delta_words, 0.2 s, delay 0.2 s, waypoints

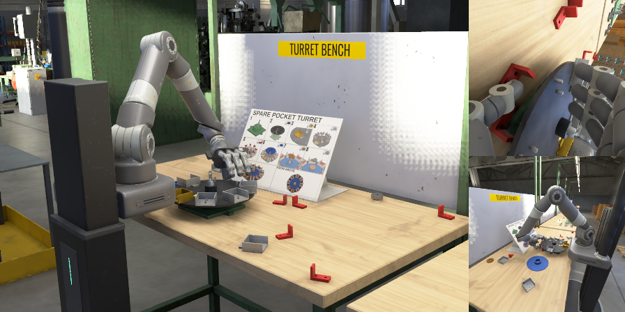R -7 528 1864, 34 53 -78, 21 -85 -49, 65, tips 0 -44 176, 30 43 178, 0 44 178, -30 44 178. Base. Camera 1450, -1 23 97, 100 3 0

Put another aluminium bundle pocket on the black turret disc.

R right 2 down 4 away 37 tipaway 4 ccw 1 tipleft 2 open 9t500490501i500500499m500500500r500500500 B500500500
